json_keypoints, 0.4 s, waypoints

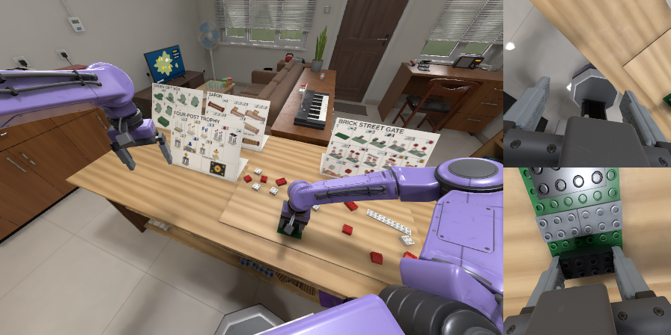R 393 -250 37, 0 0 -100, -53 -85 0, 63. L 560 177 334, 0 0 -100, 0 -100 0, 94. Base. Camera 129 -21 672, 69 -18 -70, -25 -97 0
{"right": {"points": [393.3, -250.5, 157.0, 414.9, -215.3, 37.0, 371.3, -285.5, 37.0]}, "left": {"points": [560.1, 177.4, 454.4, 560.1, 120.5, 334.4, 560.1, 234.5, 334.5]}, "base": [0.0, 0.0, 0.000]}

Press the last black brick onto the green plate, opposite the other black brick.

{"right": {"points": [393.2, -250.8, 144.8, 412.4, -219.8, 24.9, 374.1, -281.5, 24.8]}, "left": {"points": [559.9, 177.6, 454.5, 559.9, 120.6, 334.5, 559.9, 234.6, 334.5]}}
